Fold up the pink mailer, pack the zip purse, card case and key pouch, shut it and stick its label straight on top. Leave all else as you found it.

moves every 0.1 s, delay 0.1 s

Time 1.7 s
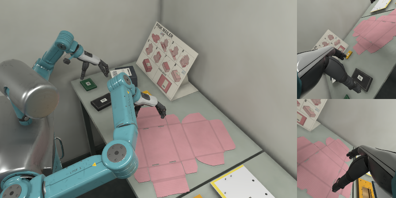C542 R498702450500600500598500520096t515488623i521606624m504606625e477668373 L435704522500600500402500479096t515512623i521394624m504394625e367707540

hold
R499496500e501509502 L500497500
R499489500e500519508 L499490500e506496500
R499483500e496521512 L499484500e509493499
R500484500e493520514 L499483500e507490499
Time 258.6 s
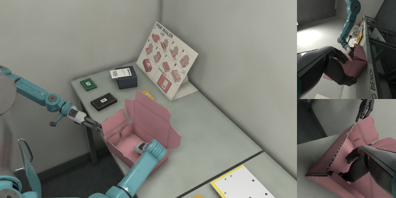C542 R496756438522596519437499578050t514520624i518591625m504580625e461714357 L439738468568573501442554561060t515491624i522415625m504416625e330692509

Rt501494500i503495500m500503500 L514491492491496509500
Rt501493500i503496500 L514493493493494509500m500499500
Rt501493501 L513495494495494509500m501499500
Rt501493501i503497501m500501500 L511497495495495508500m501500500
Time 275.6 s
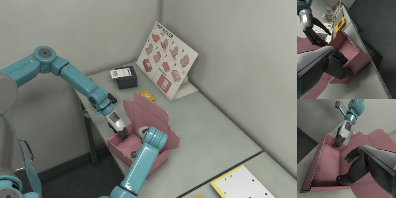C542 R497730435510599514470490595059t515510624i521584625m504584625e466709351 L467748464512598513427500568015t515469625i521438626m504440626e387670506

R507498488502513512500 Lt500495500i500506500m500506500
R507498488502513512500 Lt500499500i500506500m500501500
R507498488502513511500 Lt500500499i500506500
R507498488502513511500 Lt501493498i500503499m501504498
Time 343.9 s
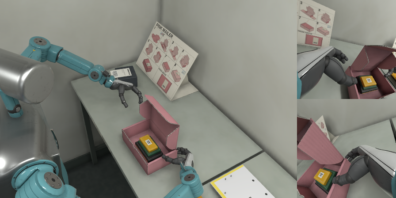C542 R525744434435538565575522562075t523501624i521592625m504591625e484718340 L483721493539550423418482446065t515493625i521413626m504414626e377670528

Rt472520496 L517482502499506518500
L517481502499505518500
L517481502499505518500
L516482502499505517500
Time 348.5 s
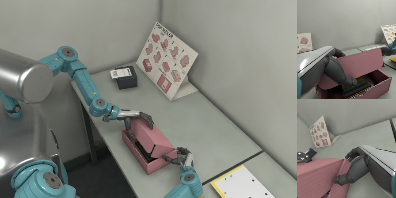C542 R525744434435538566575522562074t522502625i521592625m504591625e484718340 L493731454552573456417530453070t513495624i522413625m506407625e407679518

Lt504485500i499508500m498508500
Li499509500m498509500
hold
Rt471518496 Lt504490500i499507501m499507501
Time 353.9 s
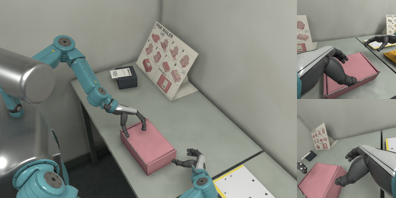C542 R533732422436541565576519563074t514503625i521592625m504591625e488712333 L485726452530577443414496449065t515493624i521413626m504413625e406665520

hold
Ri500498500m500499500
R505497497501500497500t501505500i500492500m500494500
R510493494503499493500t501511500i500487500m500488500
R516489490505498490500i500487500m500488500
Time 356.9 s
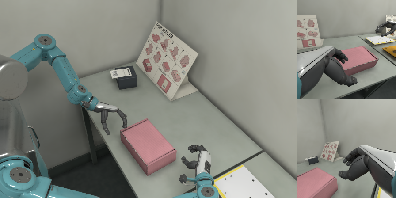C542 R537717413455553572564463567030t515524625i521569626m504570625e476701345 L464726456531577444415496448065t515493624i521413626m504413625e384665523

hold
hold
Le498505501
Le494518503
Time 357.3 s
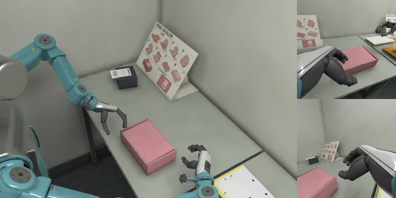C542 R536717413455553572564463567030t515524625i521569626m504570625e476701345 L464726456531577444415496448065t515493624i521413626m504413625e384665523

L500500500e490529504
Le489534502
Le489534500
Le489535498
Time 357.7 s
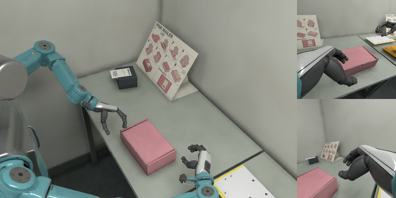C542 R536717413455553572564463567030t515524625i521569626m504570625e476701345 L464726456531577444415496448065t515493624i521413626m504413625e381675524

Le490535496
Le491535494
Le492535491
Le492535489
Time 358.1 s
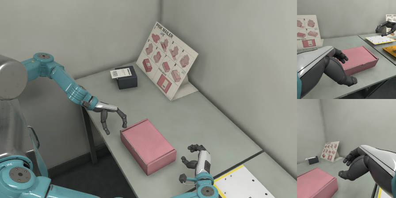C542 R536717414455553572564463567030t515524625i521569626m504570625e476701345 L464726456531577444415496448065t515493624i521413626m504413625e377690523

Le492535486
Le493535483
Le494535480
Le495535477
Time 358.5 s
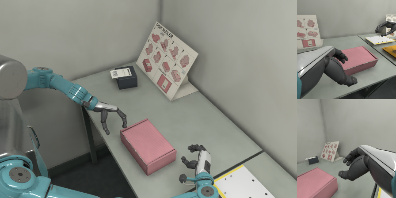C542 R536717413455553572564463567030t515524625i521569626m504570625e476701345 L464726456531577443415496448065t515493624i521413626m504413625e373705517

Le496534474
Le497534471
Le499533467
Le500531463
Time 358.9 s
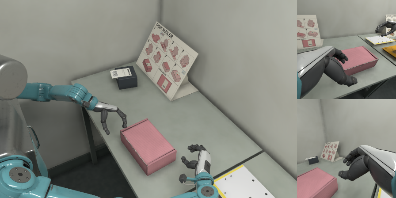C542 R536717414455553572564463567030t515524625i521569626m504570625e476701345 L464726456531576443415496448065t515493624i521413626m504413625e371719506

R497501504 L499500503502500499500t500495500i500505500m500506500e497522471
R491504513 L496501510505499496500t500489500i500511500m500511500e490510489
R485508523 L493501519509499493500t500489500i500511500m500512500
R480512532 L491501526513499491500t500489500i500512500m500512500
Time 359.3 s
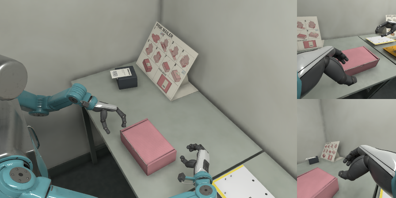C542 R535718416455553572564463567030t515524625i521569626m504570625e475703344 L463726458533577446415500448056t515489625i521418626m504418625e369729496

R480511531 L489502529515498490500t500491500i500506500m500505500
R485508522 L489503530515498489500t500497500i500506500m500505500
R492504512 L489502531515498489500t500497500
L489502531515498490500t500498499i500503499
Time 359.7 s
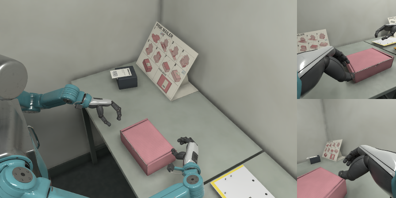C542 R527722428455553572564463567030t515524625i521569626m504570625e471710347 L460727471546581463418523448034t515478625i521429626m504429625e357728501

L489503530515499490500t501493498i500505498m500503499
L489503531515499489500t500499500i500499500m501500500
L489504531514498489500i500498501m500499500
L489504531514498489500
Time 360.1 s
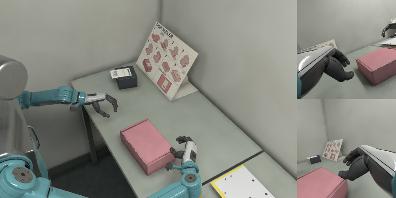C542 R527722429455553572564463567030t515524625i521569626m504570625e470710347 L456728485559578482424547454026t516473623i521433624m504432625e342725504

L489504531515498489500
L489504531515498489500
L490504532514498490500
L491505534513498491500
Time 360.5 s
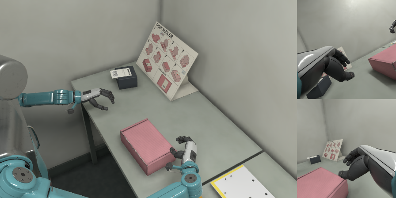C542 R527722429455553572564463567030t515524625i521569626m504570625e470710347 L452729499572569500435567465031t515476624i521430626m504430625e330725501

L491506540511498493500
L492507545508499495500m500501500
L493507549506499495500
L494507550506499496500
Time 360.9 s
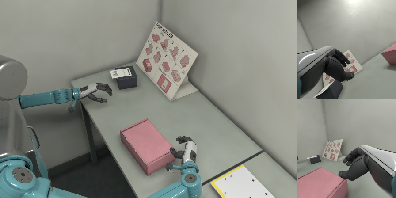C542 R527722429455553572564463567030t515524625i521569626m504570625e470710347 L449731517579560511444579476031t515476624i521430626m504430625e325725498

L494508550506499496500
L494508550505499496500
L494507550505499496500
L494507551506499496500e520501508
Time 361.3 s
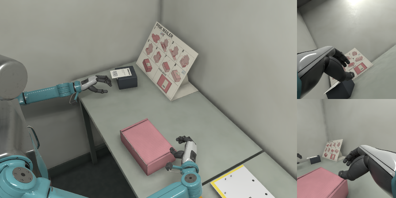C542 R527722429455553572564463567030t515524625i521569626m504570625e470710347 L446735539583554517449584482030t515476624i521430626m504431625e329725500

L493508549505499497500e523500509
L492509544504499498500
L490508539502499498500
L489509534
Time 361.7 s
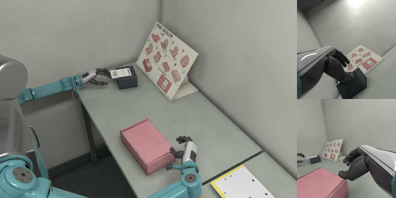C542 R527722429455553572564463567030t515524625i521569626m504570625e470710347 L444737557585548521453588487030t515476624i521430626m504431625e338724504

L490508527
L493506520
L496504512
hold
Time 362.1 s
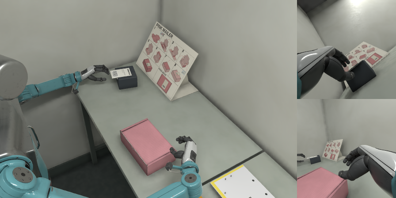C542 R527722429455553572564463567030t515524625i521569626m504570625e470710347 L440741572586547521455588488030t515476624i521430626m504431625e345721509

hold
hold
L504500501
L509500503501500500500
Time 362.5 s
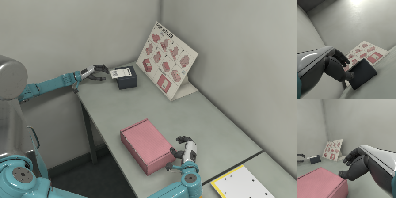C542 R527722429455553572564463567030t515524625i521569626m504570625e470710347 L440741573586547522455588488030t515476624i521430626m504431625e346720509

L515500504
L518500505
L517500505
L514500503
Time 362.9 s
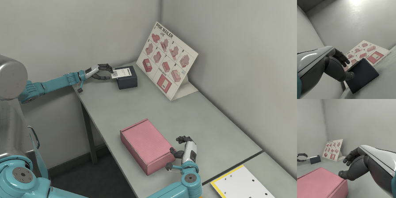C542 R527722429455553572564463567030t515524625i521569626m504570625e470710347 L445741574586547522455589489030t515476624i521430626m504431625e352719511

L507500502
hold
hold
Lt500497500i500504500m500502500
Lt500495500i500506500m500505500
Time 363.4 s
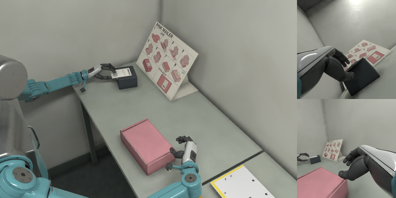C542 R527722429455553572564463567030t515524625i521569626m504570625e470710347 L449741575586547522455588489030t515476624i521430626m504431625e357718511

Lt500495500i500506500
Lt500495500i500506500m500505500
Lt500496500i500506500m500505500
Lt500496500i500506500m500505500
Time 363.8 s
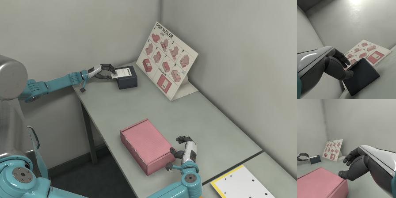C542 R527722429455553572564463567030t515524625i521569626m504570625e470710347 L449741575586547522455588489019t515471624i521437626m504436625e357718511

Lt500495500i500506500m500505500
Lt500495500i500506500m500505500
Lt500495500i500507500m500505500
Lt500495500i500502499m500505500
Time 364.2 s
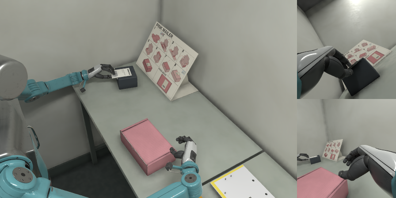C542 R527722429455553572564463567030t515524625i521569626m504570625e470710347 L449741575586547522455588489009t515466625i521443626m504441625e357718511

Lt500495500m500505500
L501501500t500495500m500505500
Lt500498499i500503499m500501499
R500500501 Lt500494498i499506499m500502498
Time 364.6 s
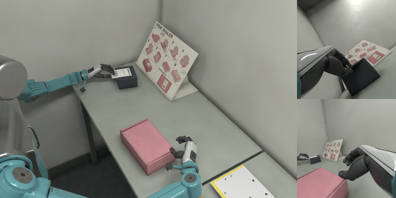C542 R527722429455553572564463567030t515524625i521569626m504570625e470710347 L449741575586547522455588489002t515463625i521445625m504446626e357718511

Lt501490496i499508498m500503497
Lt501488496i499508497m501504498
Lt501489496
hold
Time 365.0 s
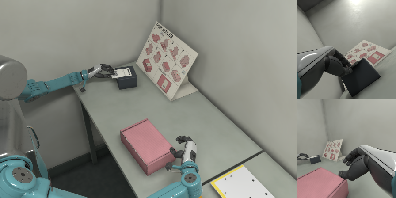C542 R527722429455553572564463567030t515524625i521569626m504570625e470710347 L449741575586546522455589489000t515461624i521447626m504446625e357718511

hold
Lt501491497
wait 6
L501501500
L501496500
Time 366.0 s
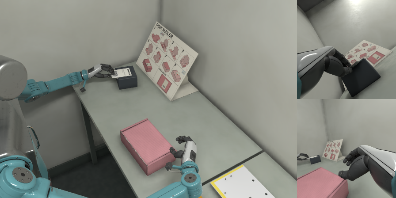C542 R527722429455553572564463567030t515524625i521569626m504570625e470710347 L449741575586546522455589489000t515460624i521447625m505446625e357718511

L502490500
L502484500
L502480501
L503475501
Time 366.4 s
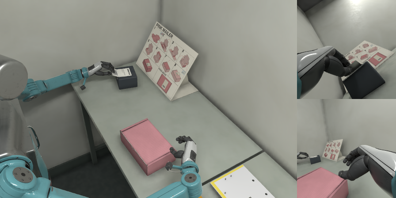C542 R527722429455553572564463567030t515524625i521569626m504570625e470710347 L450736575586547522454588489000t515459624i521448625m505447625e354718512

L504471502
L505470501
L505470501
L504475501
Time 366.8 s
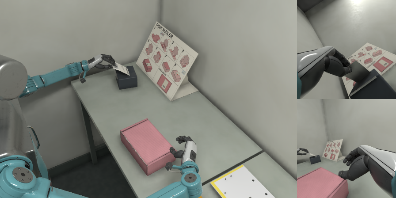C542 R527722429455553572564463567030t515524625i521569626m504570625e470710347 L452724576585547522454588489000t515459624i521448625m505447625e350714515

L503483501
L501491501
hold
L500500500
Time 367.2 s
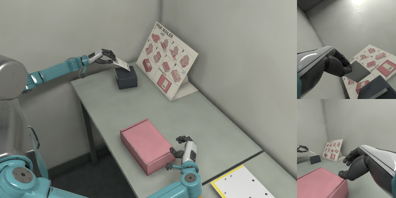C542 R527722429455553572564463567030t515524625i521569626m504570625e470710347 L453717576586547522455588489000t515459624i521448625m505447625e349711517

Li499508497
L500500498
L502500488
L505500477
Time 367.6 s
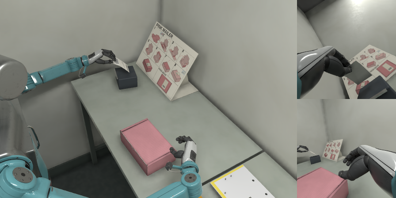C542 R527722429455553572564463567030t515524625i521569626m504570625e470710347 L453717575586547522455588489000t515459624i520448625m505447625e349711517

L508500464
L509500454
L510500449
L510500449
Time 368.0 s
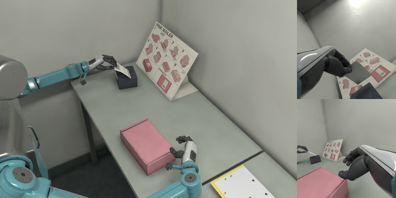C542 R527722429455553572564463567030t515524625i521569626m504570625e470710347 L456717559585547522455588489000t515459624i520448625m505447625e343716513

L510501450
L510501450
L510500449
L510500449
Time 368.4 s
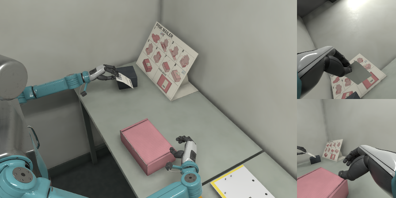C542 R527722429455553572564463567030t515524625i521569626m504570625e470710347 L460718537585547522455588489000t515459624i520448625m505447625e339723506

L510500450
L510500450e505513483
L510500449e507513482
L510500450t502493498m499502499
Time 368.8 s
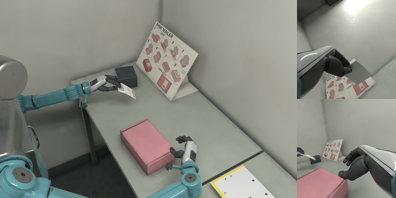C542 R527722429455553572564463567030t515524625i521569626m504570625e470710347 L464718515585547522455588489000t515459624i520448625m505447625e340729498

L510500450
L510500450
L511500450
L512501450500499500500
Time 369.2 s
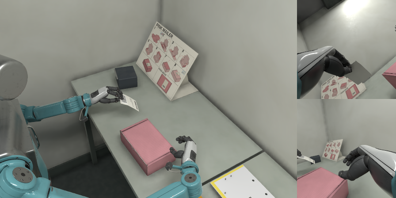C542 R527722429455553572564463567030t515524625i521569626m504570625e470710347 L467718493586547522455588489000t515459624i520449625m504447625e345736487

L516501453500497500500e522513459
L521501456500494500500e527509463
L524501458500492500500e532504469
L525501459499491500500e535501476
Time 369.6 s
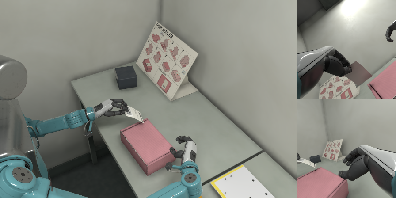C542 R527722429455553572564463567030t515524625i521569626m504570625e470710347 L475718474584547528456588486000t515459624i520449625m504447625e354741470

L526501459499491500500e538497482
L526501460500491500500e541492486
L526501460500491500500e544488488
L524501461500491501500e545485489
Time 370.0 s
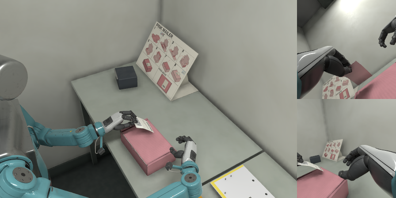C542 R527722429455553572564463567030t515524625i521569626m504570625e470710347 L485718456579547539458588479000t515459624i520449625m504447625e370740461

L519500468500493501500e537485490
L513500478500496500500e526488492
L507500489500498500500e513493496
hold
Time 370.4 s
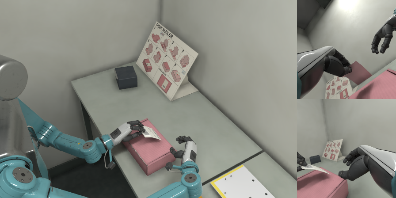C542 R527722429455553572564463567030t515524625i521569626m504570625e470710347 L492719444575547547461589475000t515459624i520449625m504447625e386734456

hold
hold
hold
hold
L503505502
